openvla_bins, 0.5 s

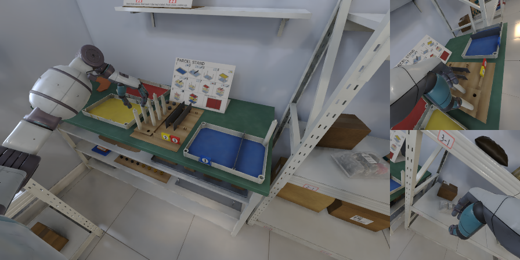R 650 74 258, 0 73 68, 39 -63 67, 28, tips 21 34 153, 30 82 155, 6 82 155. L -296 -131 756, 0 74 67, -93 25 -27, 41, tips 21 -27 153, 33 -88 154, 9 -88 154. Base. Head 23 42. Camera 595, 0 -74 -67

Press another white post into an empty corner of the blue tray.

128 128 128 128 128 128 60 128 128 128 128 128 128 128 128 128 117 128 130 128 126 126 87 128 128 128 128 128 128 128 128 128 128 128 128 128 128
